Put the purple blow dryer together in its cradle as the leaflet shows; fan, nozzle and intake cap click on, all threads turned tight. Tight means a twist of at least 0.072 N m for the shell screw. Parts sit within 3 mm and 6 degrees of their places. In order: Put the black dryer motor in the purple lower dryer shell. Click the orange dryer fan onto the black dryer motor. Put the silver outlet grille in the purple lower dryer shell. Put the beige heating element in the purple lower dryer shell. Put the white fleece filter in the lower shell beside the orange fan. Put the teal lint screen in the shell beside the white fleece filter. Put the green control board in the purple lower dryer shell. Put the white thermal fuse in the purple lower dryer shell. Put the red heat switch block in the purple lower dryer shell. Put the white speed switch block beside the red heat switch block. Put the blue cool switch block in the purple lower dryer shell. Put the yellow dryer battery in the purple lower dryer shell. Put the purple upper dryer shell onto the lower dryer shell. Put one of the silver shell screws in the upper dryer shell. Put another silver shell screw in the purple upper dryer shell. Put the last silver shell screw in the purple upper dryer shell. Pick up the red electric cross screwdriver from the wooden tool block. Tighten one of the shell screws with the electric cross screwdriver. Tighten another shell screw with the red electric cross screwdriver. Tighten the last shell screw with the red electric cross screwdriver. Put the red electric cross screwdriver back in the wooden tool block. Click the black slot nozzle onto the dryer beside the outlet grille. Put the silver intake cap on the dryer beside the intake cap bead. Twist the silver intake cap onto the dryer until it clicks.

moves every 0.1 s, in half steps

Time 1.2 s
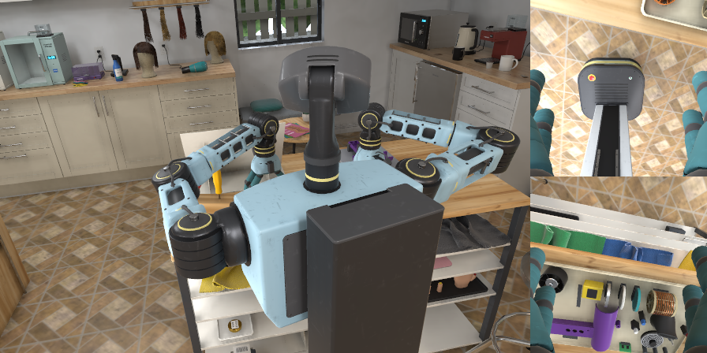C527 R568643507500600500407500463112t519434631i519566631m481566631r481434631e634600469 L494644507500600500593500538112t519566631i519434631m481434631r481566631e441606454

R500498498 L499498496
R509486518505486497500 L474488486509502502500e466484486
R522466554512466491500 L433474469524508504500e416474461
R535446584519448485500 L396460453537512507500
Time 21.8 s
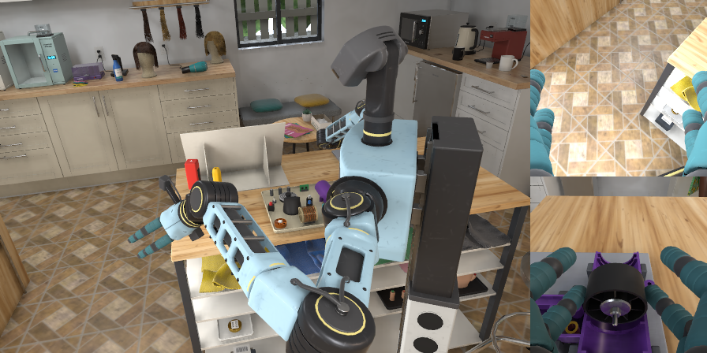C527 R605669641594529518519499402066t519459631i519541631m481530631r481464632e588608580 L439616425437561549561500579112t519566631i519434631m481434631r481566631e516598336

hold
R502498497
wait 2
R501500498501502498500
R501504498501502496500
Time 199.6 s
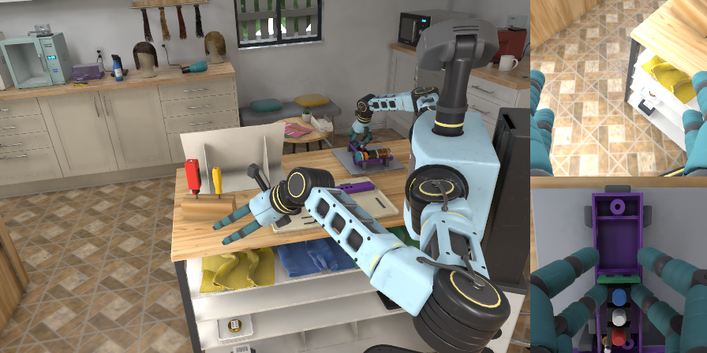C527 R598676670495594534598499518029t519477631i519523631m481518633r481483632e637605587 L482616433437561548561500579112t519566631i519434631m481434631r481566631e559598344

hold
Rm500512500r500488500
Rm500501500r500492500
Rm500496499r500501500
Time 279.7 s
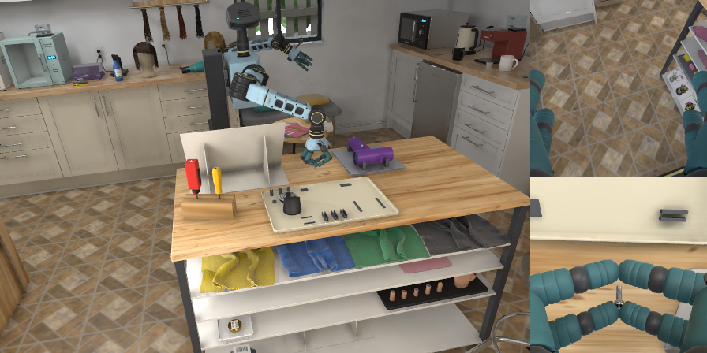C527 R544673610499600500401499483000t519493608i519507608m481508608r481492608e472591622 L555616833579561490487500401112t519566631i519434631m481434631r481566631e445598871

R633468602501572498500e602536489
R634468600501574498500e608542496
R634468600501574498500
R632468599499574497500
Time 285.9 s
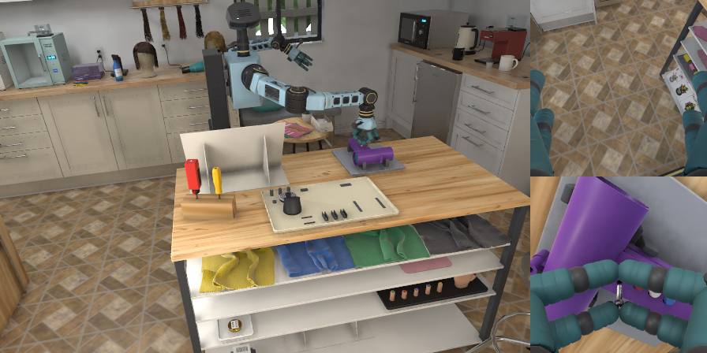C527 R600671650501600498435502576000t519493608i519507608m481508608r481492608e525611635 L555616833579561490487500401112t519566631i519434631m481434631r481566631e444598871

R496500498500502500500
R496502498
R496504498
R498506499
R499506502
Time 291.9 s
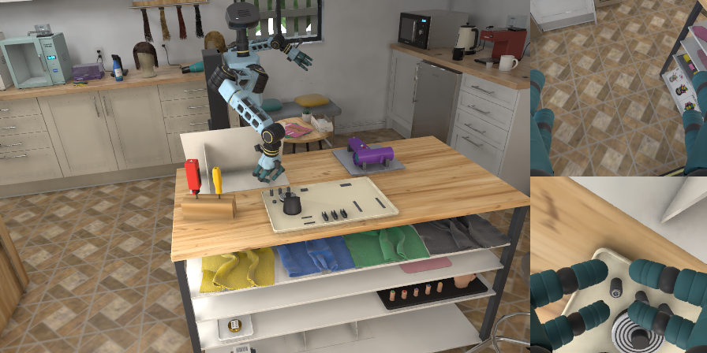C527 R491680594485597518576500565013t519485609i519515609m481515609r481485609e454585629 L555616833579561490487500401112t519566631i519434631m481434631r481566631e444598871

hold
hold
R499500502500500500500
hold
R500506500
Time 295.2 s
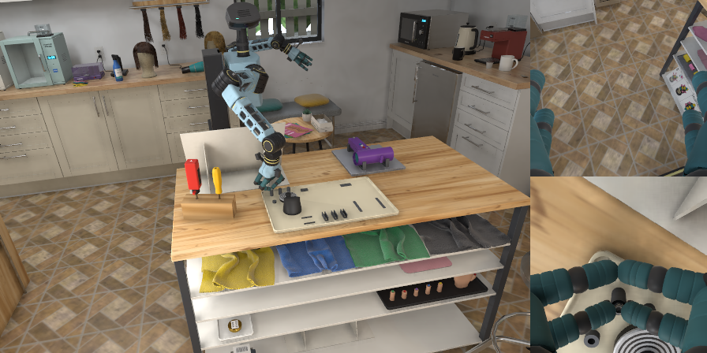C527 R491688594484597518577500564000t519493608i519507608m481509609r481490610e457588626 L555616833579561490487500401112t519566631i519434631m481434631r481566631e444598871

Rt500502499i500498498m500495497r500506496
Ri500497498m500495497
Rt500501499i500499499m500497498r500504497
Ri500500499m500498499r500504498
Ri500500499
Ri500499500
R499496502i500499500
R499492502
R499488502
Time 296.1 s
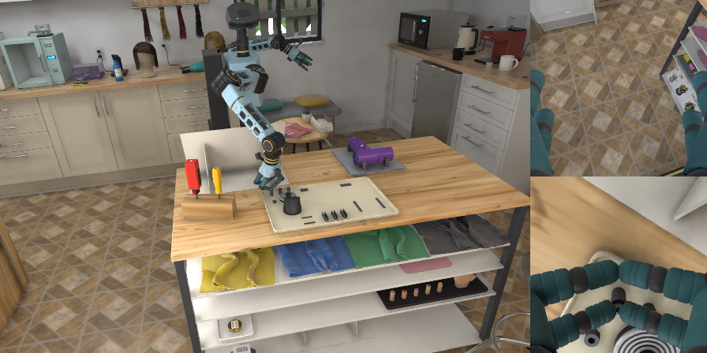C527 R491688594485597518577500564000t519493608i519507608m481508608r481491609e457588627 L555616833579561490487500401112t519566631i519434631m481434631r481566631e444598871

R501484503e492500503
R502480501t500501500m500498499
R500476500
R500474500
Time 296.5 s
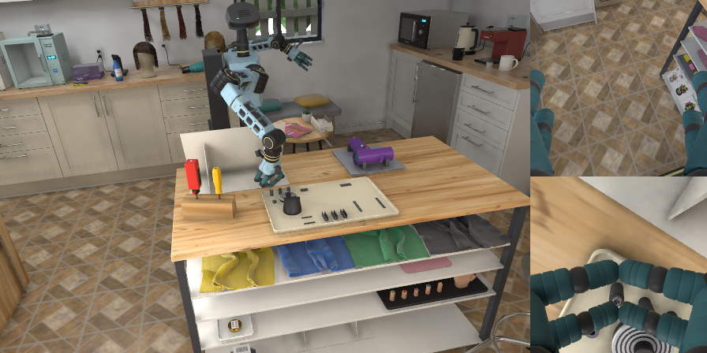C527 R491685594484597518576500565000t519494608i519507608m481507608r481493608e456587627 L555616833579561490487500401112t519566631i519434631m481434631r481566631e444598871

R497470501i500498499r500502499
R500464500
R499466502
R499476502
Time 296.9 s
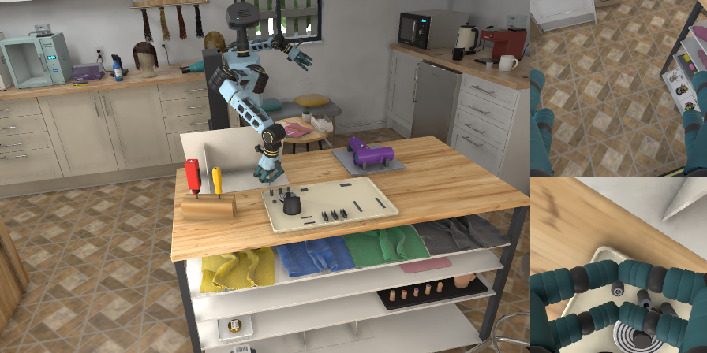C527 R491679594484597518576500564000t519494608i519507608m481507608r481493608e454585629 L555616833579561490487500401112t519566631i519434631m481434631r481566631e445598871

R499488502
hold
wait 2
Ri500499500m500499500r500500499
Rt500497500i500503500m500503500r500497500
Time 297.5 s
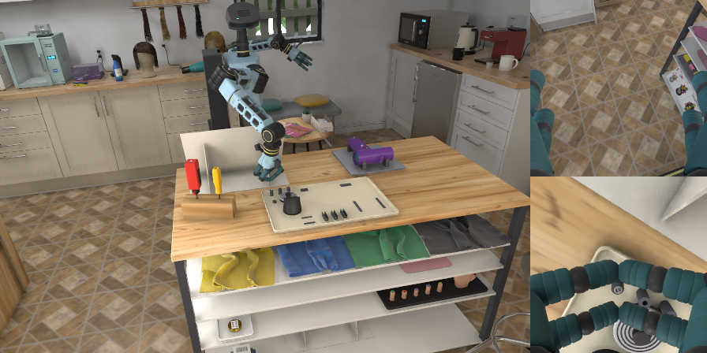C527 R491678594484597518576500564000t519493608i519507608m481507608r481493608e454584629 L555616833579561490487500401112t519566631i519434631m481434631r481566631e445598871

Rt500493501i500506501m500506501r500494501
Rt500493501i500507501m500507501r500493501
hold
Ri500503500
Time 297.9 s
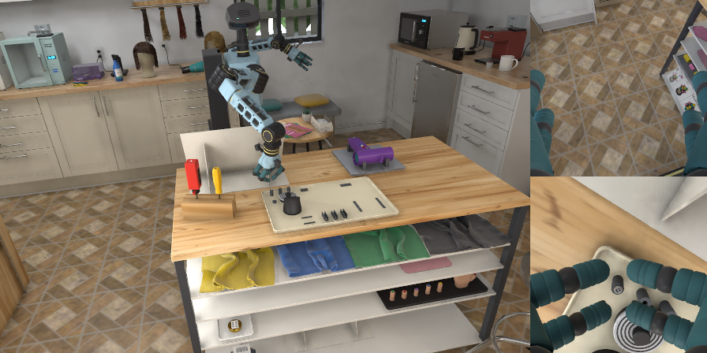C527 R491678594484597518576500564011t519486609i519514609m481514609r481486609e454584629 L555616833579561490487500401112t519566631i519434631m481434631r481566631e445598871

Rt500499500
Rm500501500
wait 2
R500514500
R502530501
R502544501
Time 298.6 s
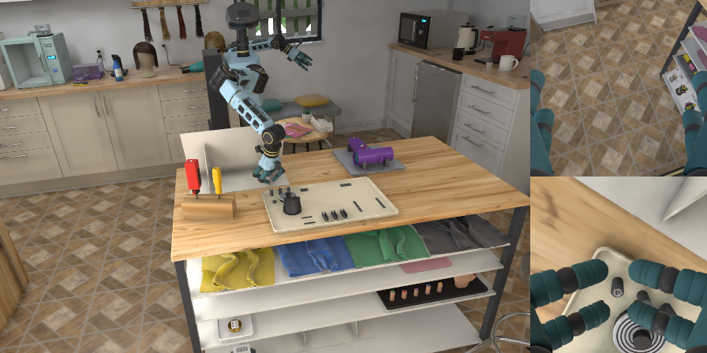C527 R492681594484597518576500564012t519486609i519514609m481515609r481485609e455585628 L555616833579561490487500401112t519566631i519434631m481434631r481566631e445598871

R501548503e514522488
R499540502e508522490
R499530502
R499518502
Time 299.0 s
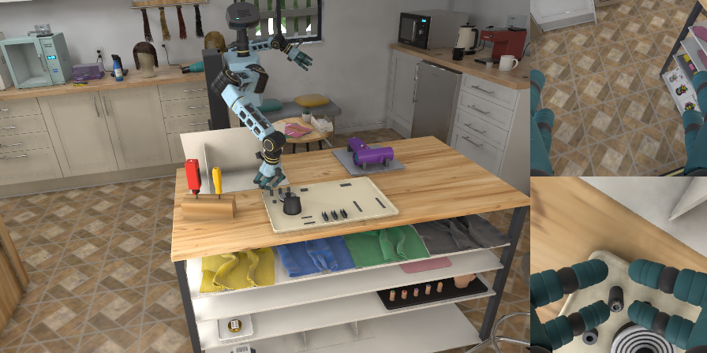C527 R492688594484597519576500564012t519486609i519514609m481515609r481485609e456588627 L555616833579561490487500401112t519566631i519434631m481434631r481566631e444598871

hold
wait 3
R498498499
R496498498
hold
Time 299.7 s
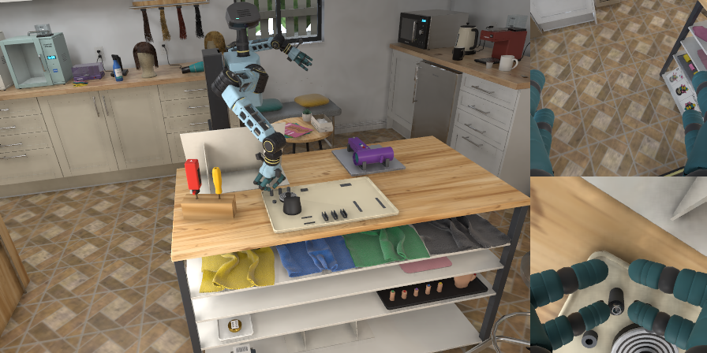C527 R491688594484597518576500564012t519486609i519514609m481515609r481485609e457589626 L555616833579561490487500401112t519566631i519434631m481434631r481566631e444598871

hold
hold
hold
Rt500505500i500495500m500495500r500505500
hold
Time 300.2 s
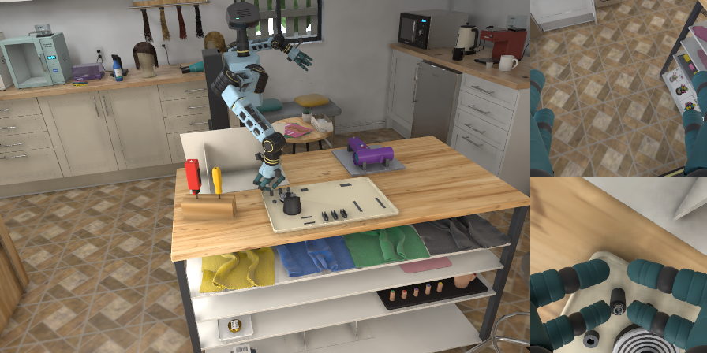C527 R491688594484597518576500564008t519488609i519512609m481513609r481487609e457589626 L555616833579561490487500401112t519566631i519434631m481434631r481566631e444598871

Rt500505500i500495500m500495500r500505500
Rt500505500i500495500m500495500r500505500
Rt500505500i500495500m500497500r500501500
R500500500t500503500i500497500m500499500r500501499
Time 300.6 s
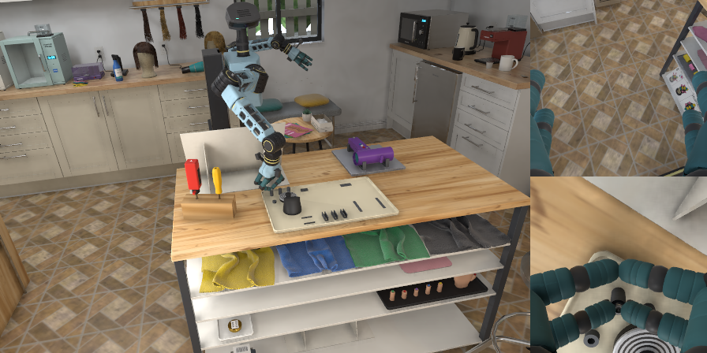C527 R491688594485597518576500564000t519494610i519507609m481509610r481490610e457589627 L555616833579561490487500401112t519566631i519434631m481434631r481566631e444598871

Rt500500498i500499498m500497498r500504497
Rt500500498r500504497
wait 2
R500498500
R500494500
R500490500
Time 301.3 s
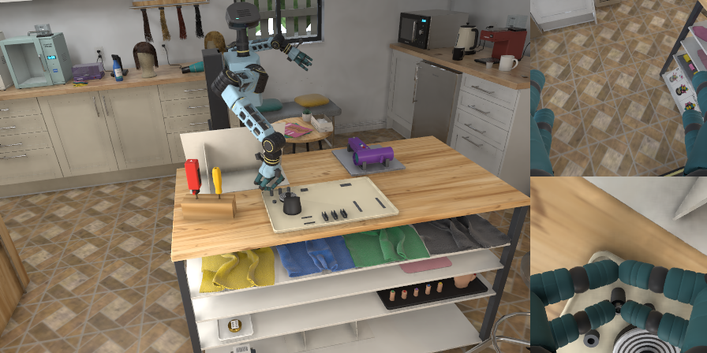C527 R491688593484597518576500564000t519493608i519507608m481509610r481490610e457589627 L555616833579561490487500401112t519566631i519434631m481434631r481566631e444598871

R500486500t500501499i500498499m500497497r500505497
R499480502t500502498i500496498m500496497r500505497 L499500502
R499476502t500501500i500499500m500499499r500502499
R499474502i500499500
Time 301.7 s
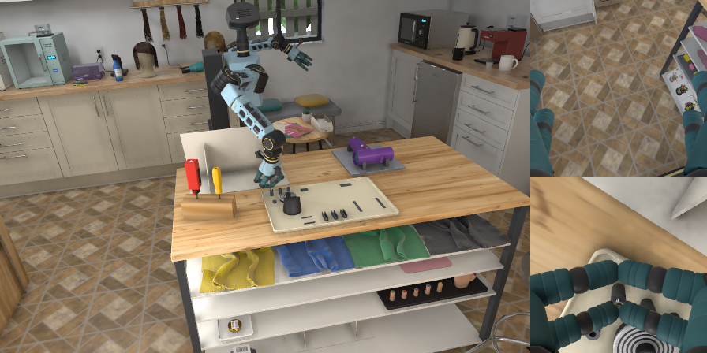C527 R491685593484597518576500565000t519494608i519506608m481508608r481492608e456587627 L555616833579561490487500401112t519566631i519434631m481434631r481566631e444598871

R499472502
R499466502
R500464500
R500470500
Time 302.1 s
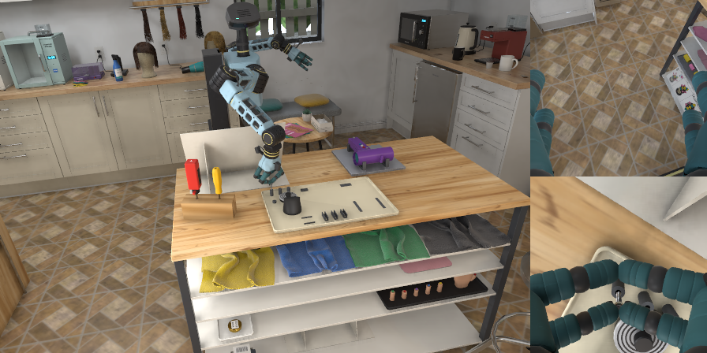C527 R491680593484597518576500564000t519493609i519507608m481508608r481492608e454585628 L555616833579561490487500401112t519566631i519434631m481434631r481566631e444598871

hold
hold
R499498502
hold
hold
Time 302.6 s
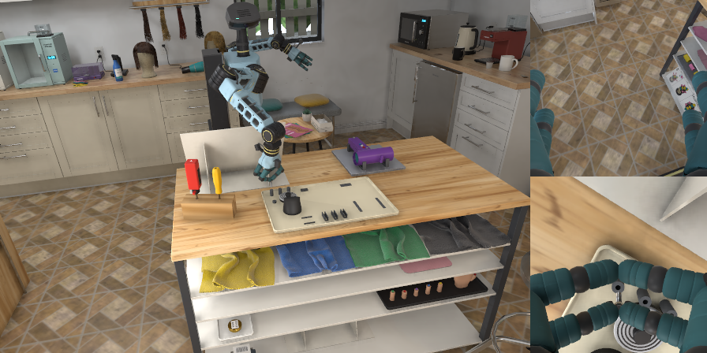C527 R491678593484597518576500564000t519493609i519507608m481508608r481492608e454584629 L555616833579561490487500401112t519566631i519434631m481434631r481566631e444598871

R526468506505478493500e497502501
R551434513512454488500e497498503
R571408517516434483500e502496501
R578400520517426481500e510496496
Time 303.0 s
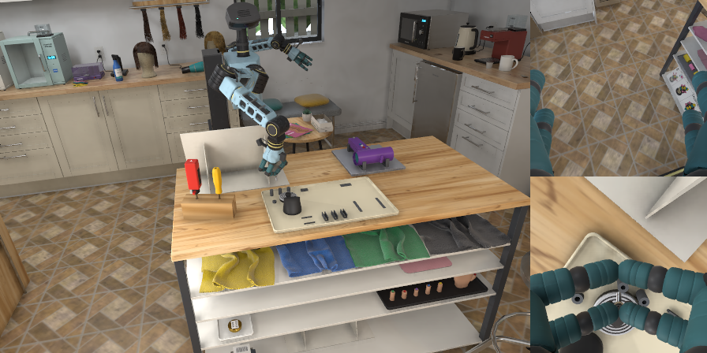C527 R498671595486597520563493577000t519493609i519507608m481508608r481492608e454583629 L555616833579561490487500401112t519566631i519434631m481434631r481566631e444598871

R582404522517424481500e519500491
R587412521517424481500e525506487
R588428522517424481500e536510482
R590444523515422480500e542518478
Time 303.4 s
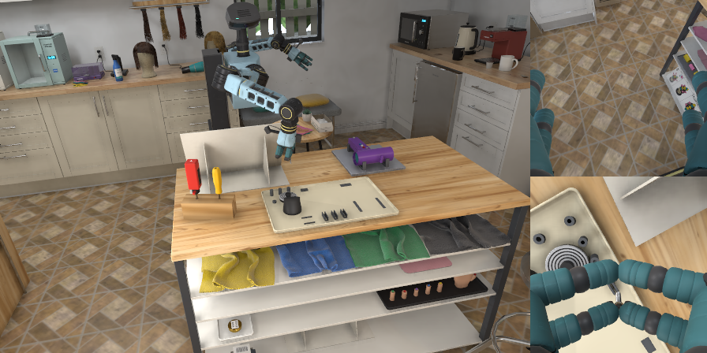C527 R511656598487597522525481595000t519493609i519507608m481508608r481492608e457584627 L555616833579561490487500401112t519566631i519434631m481434631r481566631e444598871

R591464525513422479500
R593478526512422477500
R595488527509424478500
R595494527509424478500
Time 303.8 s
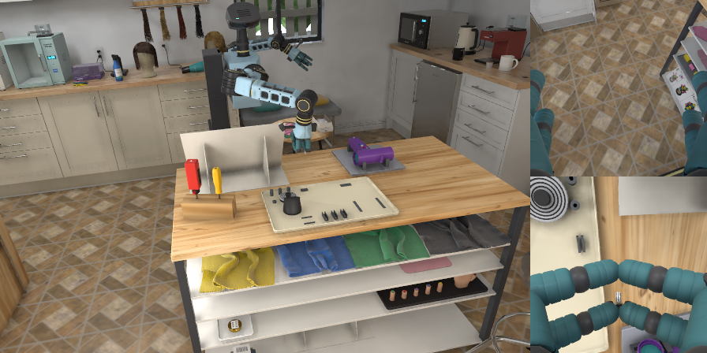C527 R526651602488596524480474595000t519493609i519507608m481508608r481492608e466587624 L555616833579561490487500401112t519566631i519434631m481434631r481566631e444598871

R597498528507424477500
R597498528507424477500
R597498528505424478500
R599498529503424477500e571534491
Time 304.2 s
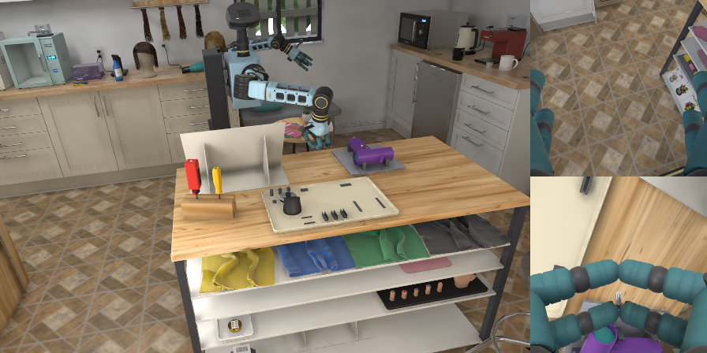C527 R542651606489597523440475576000t519493609i519507608m481508608r481492608e477591621 L555616833579561490487500401112t519566631i519434631m481434631r481566631e444598871

R601500529500422478500
R600500531499424478500
R600498531497424477500
R600498531497424477500
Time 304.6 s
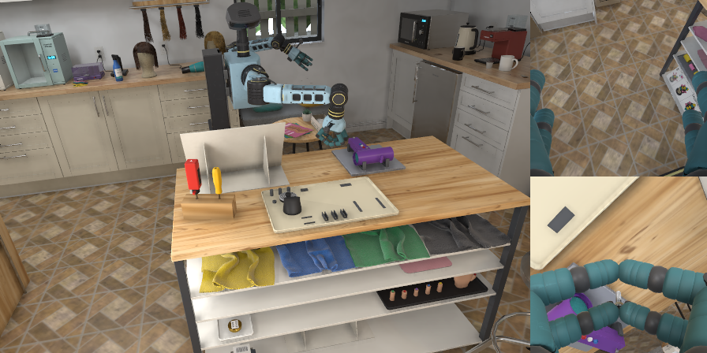C527 R558651610492598519411484543000t519493609i519507608m481508608r481492608e489596620 L555616833579561490487500401112t519566631i519434631m481434631r481566631e444598871

R600498531494424478500
R601498534494422478500
R601500534491422479500
R599500533490424478500
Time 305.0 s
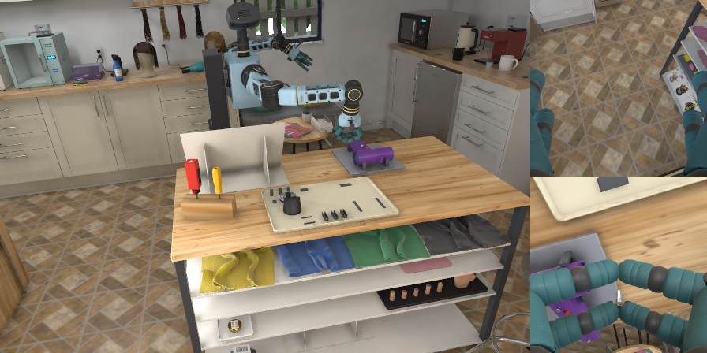C527 R575651615496599514400495502000t519493609i519507608m481508608r481492608e502601623 L555616833579561490487500401112t519566631i519434631m481434631r481566631e444598871

R598500535488424477500
R598502535485424479500
R598506535483424480500
R597510537483424480500
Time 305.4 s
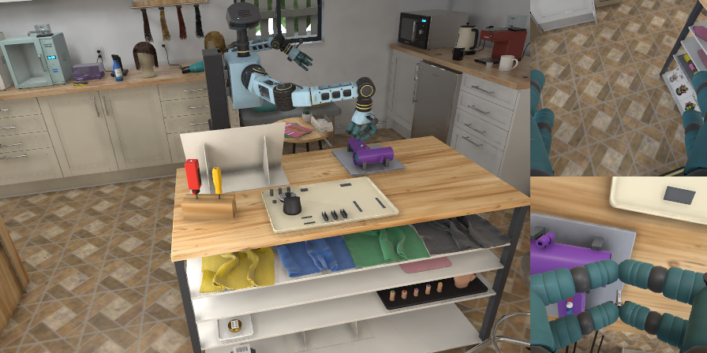C527 R591652620502600507408505460000t519493609i519507608m481508608r481492608e515605628 L555616833579561490487500401112t519566631i519434631m481434631r481566631e444598871

R597514539480424481500
R594518540478426480500e561510541
R594522540475426481500e558504544
R590526538475428481500e553506544
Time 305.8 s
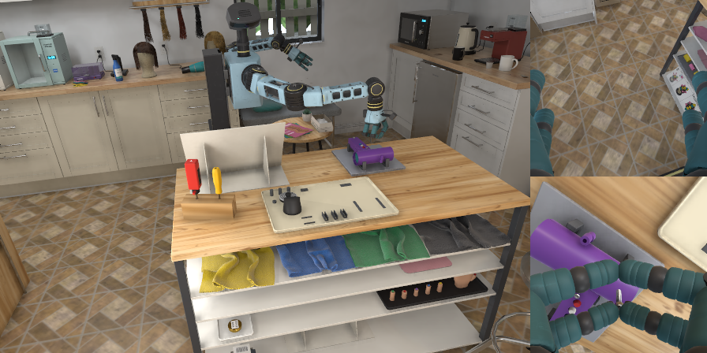C527 R607655626510599499433506426000t519493609i519507608m481508608r481492608e525607635 L555616833579561490487500401112t519566631i519434631m481434631r481566631e444598871

R583532535477432482500
R570538529481442483500
R548546520486460487500
R527550509490478492500
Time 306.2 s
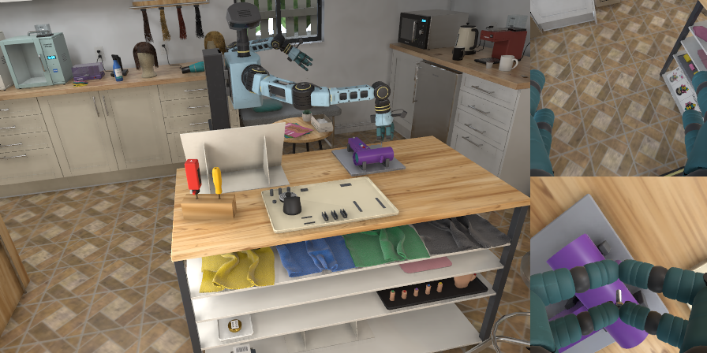C527 R620661632520598494462502407000t519493609i519507608m481508608r481492608e532609641 L555617833579561490487500401112t519566631i519434631m481434631r481566631e444599871

R512554503
R502552501
R500536500
hold
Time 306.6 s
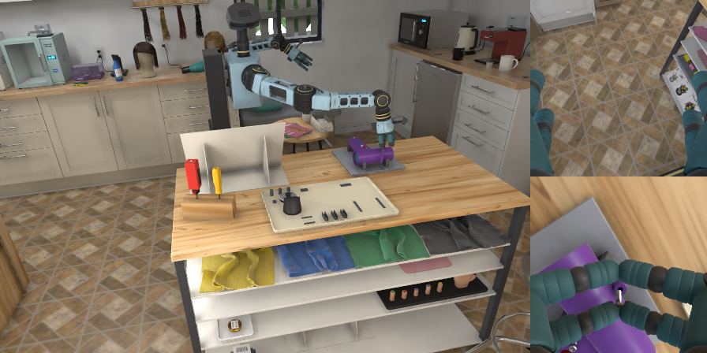C527 R621669632521597492466500406000t519493609i519507608m481508608r481492608e533612642 L555616833579561490487500401112t519566631i519434631m481434631r481566631e444599871

hold
hold
hold
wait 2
R496498500
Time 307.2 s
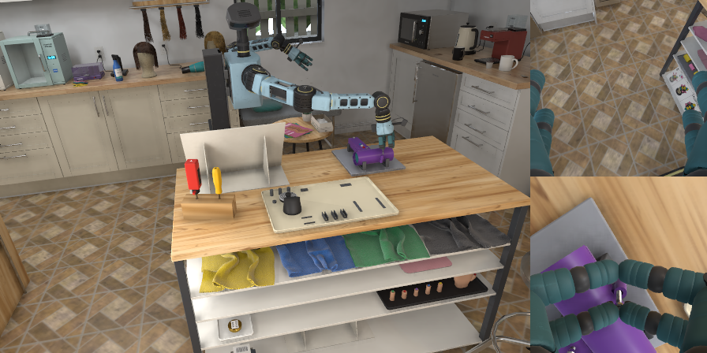C527 R621670632522597492466500406000t519493609i519507608m481508608r481492608e533612643 L555616833579561490487500401112t519566631i519434631m481434631r481566631e444599871

hold
hold
hold
hold
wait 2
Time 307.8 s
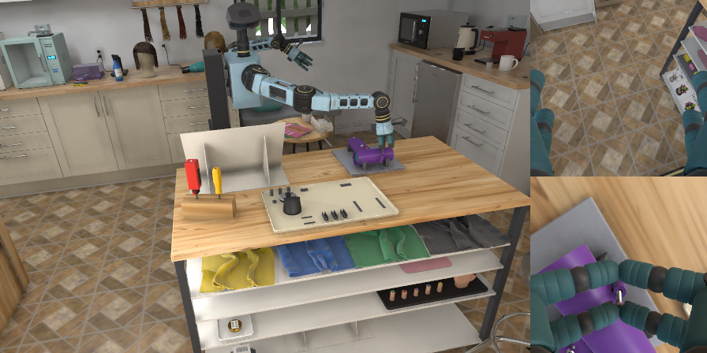C527 R621670632522597492466500406000t519493609i519507608m481508608r481492608e533612642 L555616833579561490487500401112t519566631i519434631m481434631r481566631e444599871

hold
hold
Rm500498499r500502499
hold
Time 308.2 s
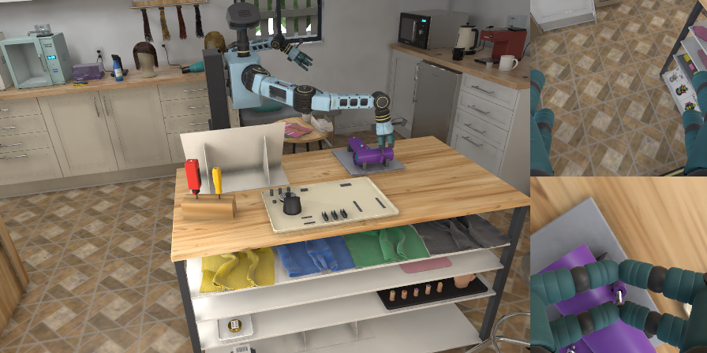C527 R621670632522597492466500406000t519493609i519507608m481508608r481492608e533612642 L555616833579561490487500401112t519566631i519434631m481434631r481566631e444599871

hold
hold
hold
hold
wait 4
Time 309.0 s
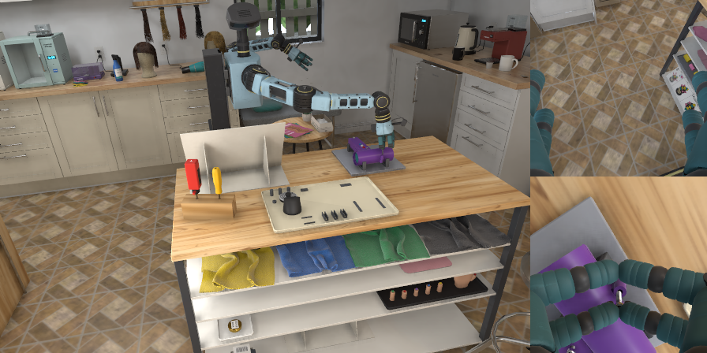C527 R621670632522597492466500406000t519493609i519507608m481508608r481493608e533612642 L555616833579561490487500401112t519566631i519434631m481434631r481566631e444599871

hold
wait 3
R496498500500498500500
R496500500498496499500
hold
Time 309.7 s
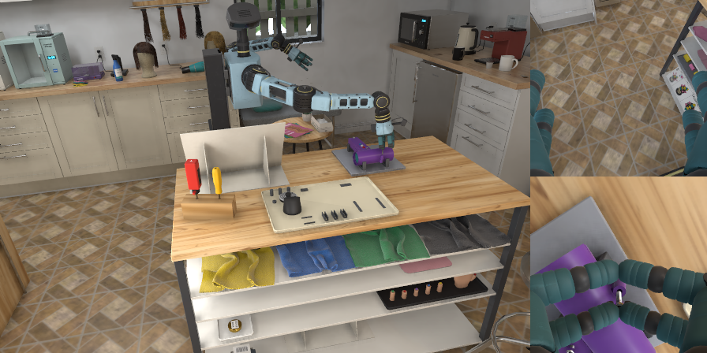C527 R621670632522597492467500406000t519493609i519507608m481508608r481493608e533612642 L555616833579561490487500401112t519566631i519434631m481434631r481566631e444599871

R497502501497496497500
R497504501
R496504500
hold
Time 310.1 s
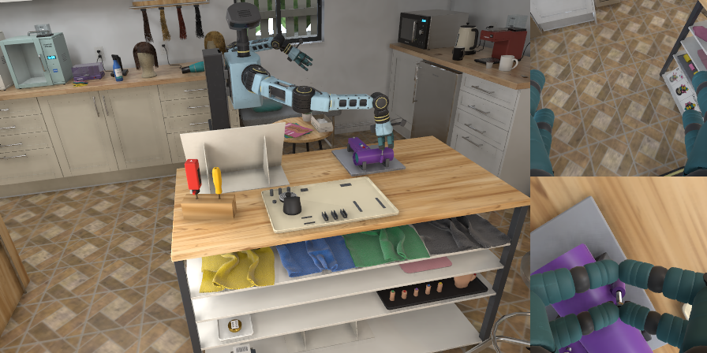C527 R621671632523597492468499405000t519493609i519507608m481508608r481493608e532612641 L555616833579561490487500401112t519566631i519434631m481434631r481566631e444599871

R496500500500500500500
hold
hold
hold
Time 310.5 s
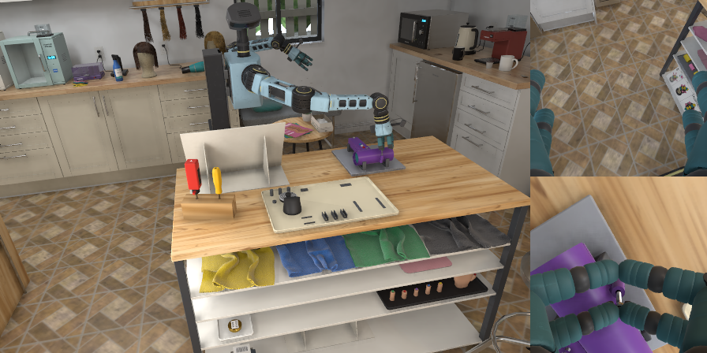C527 R621671632523597492468499405000t519493609i519507608m481508608r481493608e531612641 L555616833579561490487500401112t519566631i519434631m481434631r481566631e444599871

hold
hold
R500500500
R500504500
R500508500
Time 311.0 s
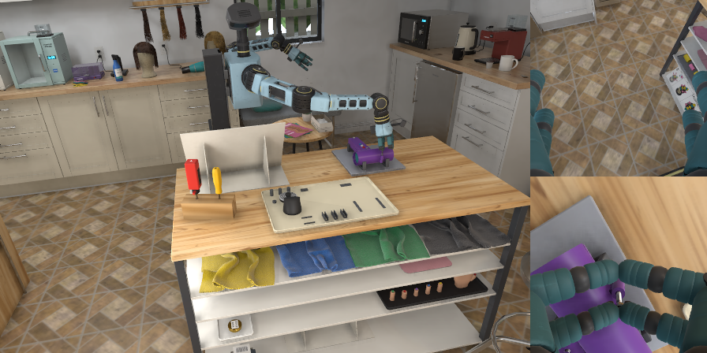C527 R621671632523597492468499405000t519493609i519507608m481508608r481493608e532612641 L555616833579561490487500401112t519566631i519434631m481434631r481566631e444599871

R497510501
R497512501
R497512501
R497512501
